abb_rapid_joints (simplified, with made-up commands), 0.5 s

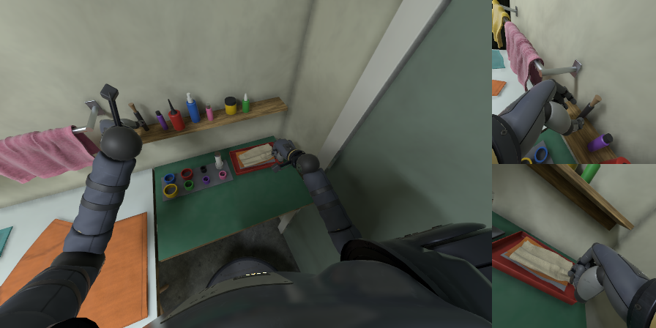R joints 0 18 -2 109 19 -46 5, 559 -249 77, 40 10 -91, 91 6 41, 0, tips 21 44 80, 18 48 124, 6 44 74, -10 40 66, -23 39 59. L joints 32 25 -26 120 -14 -95 117, 614 241 304, 82 -22 -53, -26 -97 0, 20, tips 15 -22 124, 16 -70 125, 7 -44 74, -10 -40 66, -22 -39 60. Torso joints 729. Base. Camera 122 -17 651, 58 -14 -81, -23 -97 0
T_ROB_R: MoveAbsJ [-0.2,18.4,-2.3,109.4,18.5,-46.4,5.1], v10, fine, tool0;
T_ROB_R: g_MoveTo 0.0;
T_ROB_R: Set_thumb [21.5,44.1,80.5];
T_ROB_R: Set_index [17.5,47.5,124.5];
T_ROB_R: Set_middle [5.8,43.7,74.3];
T_ROB_R: Set_ring [-10.2,39.9,65.9];
T_ROB_R: Set_little [-22.6,38.9,59.3];
T_ROB_L: MoveAbsJ [31.8,24.9,-26.5,119.8,-13.9,-95.2,116.6], v10, fine, tool0;
T_ROB_L: g_MoveTo 20.0;
T_ROB_L: Set_thumb [15.1,-21.7,124.1];
T_ROB_L: Set_index [15.5,-69.6,125.3];
T_ROB_L: Set_middle [6.5,-43.8,73.8];
T_ROB_L: Set_ring [-10.2,-39.8,65.8];
T_ROB_L: Set_little [-21.5,-38.7,59.6];
Set_torso [729.2];
Set_base [0.0,0.0,0.0];

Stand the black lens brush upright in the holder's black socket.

T_ROB_R: Set_thumb [21.9,43.7,81.4];
T_ROB_R: Set_index [17.6,46.9,124.1];
T_ROB_R: Set_middle [6.1,43.8,75.1];
T_ROB_R: Set_ring [-10.2,39.9,66.6];
T_ROB_R: Set_little [-22.5,38.8,59.7];
T_ROB_L: MoveAbsJ [33.5,23.7,-26.9,116.9,-13.9,-94.4,116.1], v30, fine, tool0;
T_ROB_L: g_MoveTo 16.4;
T_ROB_L: Set_thumb [15.2,-24.9,124.1];
T_ROB_L: Set_index [15.5,-69.3,125.4];
T_ROB_L: Set_middle [6.3,-43.6,75.1];
T_ROB_L: Set_ring [-10.1,-40.4,66.7];
T_ROB_L: Set_little [-21.0,-39.7,59.6];
